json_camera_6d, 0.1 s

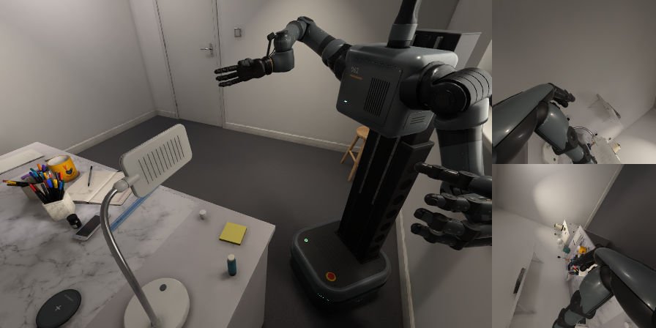R -59 -331 795, -65 36 -68, -71 5 70, 96, tips 17 -13 122, 29 106 124, 6 107 125, -18 107 121. L 261 32 325, -86 -30 41, 50 -41 76, 96, tips 17 13 122, 29 -106 124, 6 -107 125, -18 -107 121. Camera 647, -2 -83 -56
{"right": {"position": [-0.059, -0.331, 0.795], "rotation": [-0.285, -0.933, -0.218, -0.708, 0.052, 0.705], "gripper": 0.096, "thumb": [0.017, -0.013, 0.122], "index": [0.029, 0.106, 0.124], "middle": [0.006, 0.107, 0.125], "ring": [-0.018, 0.107, 0.121]}, "left": {"position": [0.261, 0.032, 0.325], "rotation": [0.057, -0.861, -0.505, 0.504, -0.411, 0.760], "gripper": 0.096, "thumb": [0.017, 0.013, 0.122], "index": [0.029, -0.106, 0.124], "middle": [0.006, -0.107, 0.125], "ring": [-0.018, -0.107, 0.121]}}

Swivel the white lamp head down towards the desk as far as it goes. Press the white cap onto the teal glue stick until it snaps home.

{"right": {"position": [-0.059, -0.314, 0.806], "rotation": [-0.286, -0.933, -0.217, -0.708, 0.053, 0.704], "gripper": 0.096, "thumb": [0.017, -0.013, 0.122], "index": [0.029, 0.106, 0.124], "middle": [0.006, 0.107, 0.125], "ring": [-0.018, 0.107, 0.121]}, "left": {"position": [0.261, 0.048, 0.336], "rotation": [0.057, -0.861, -0.505, 0.505, -0.411, 0.759], "gripper": 0.096, "thumb": [0.017, 0.013, 0.122], "index": [0.029, -0.106, 0.124], "middle": [0.006, -0.107, 0.125], "ring": [-0.018, -0.107, 0.121]}}
